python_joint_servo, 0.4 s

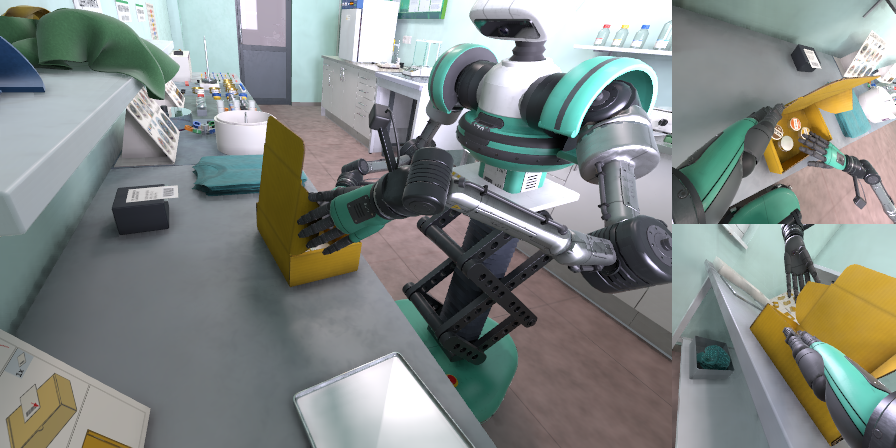R joints 7 26 -23 112 58 -37 -38, 472 -33 782, 33 39 -86, 53 68 51, 29, tips 56 104 75, 26 143 97, 4 153 102, -18 145 98, -40 122 86. L joints 46 47 -24 93 98 -81 46, 510 165 973, -43 -79 -43, -85 21 48, 29, tips 55 -104 74, 26 -144 96, 4 -153 102, -18 -147 96, -40 -123 85. Torso joints 224. Base. Camera 733 662 1244, -31 -81 -50, -95 32 7
right.servo_j([0.120, 0.456, -0.395, 1.950, 1.005, -0.653, -0.662])
right.gripper.move(0.029)
right.move_thumb(0.056, 0.104, 0.075)
right.move_index(0.026, 0.143, 0.097)
right.move_middle(0.004, 0.153, 0.102)
right.move_ring(-0.018, 0.145, 0.098)
right.move_little(-0.040, 0.122, 0.086)
left.servo_j([0.806, 0.828, -0.411, 1.622, 1.716, -1.416, 0.796])
left.gripper.move(0.029)
left.move_thumb(0.055, -0.104, 0.074)
left.move_index(0.026, -0.144, 0.096)
left.move_middle(0.004, -0.153, 0.102)
left.move_ring(-0.018, -0.147, 0.096)
left.move_little(-0.040, -0.123, 0.085)
torso.move(0.224)
base.move(0.000, 0.000, 0.000)

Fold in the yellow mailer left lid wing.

right.servo_j([0.127, 0.459, -0.404, 1.921, 1.041, -0.650, -0.687])
right.gripper.move(0.028)
right.move_index(0.029, 0.140, 0.101)
right.move_middle(0.004, 0.153, 0.101)
right.move_ring(-0.018, 0.145, 0.097)
right.move_little(-0.040, 0.123, 0.084)
left.servo_j([0.680, 0.858, -0.419, 1.856, 1.652, -1.205, 0.971])
left.gripper.move(0.030)
left.move_thumb(0.056, -0.105, 0.074)
left.move_ring(-0.017, -0.145, 0.097)
torso.move(0.223)
